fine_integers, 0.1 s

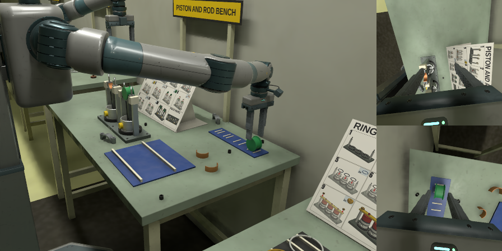R 759 -312 74, 0 0 -100, -100 -1 0, 54. L 501 379 329, 0 0 -100, 100 3 0, 100. Base. Camera -131 -1160 604, 51 77 -38, 83 -55 1
75915,-31178,7394,-22307,22105,60,5416,50078,37920,32872,21894,22522,-45,9967,0,0,0

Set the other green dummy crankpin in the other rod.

75898,-31202,4958,-22343,22046,-35,5416,50083,37907,32873,21896,22525,-39,9967,-18,9,0
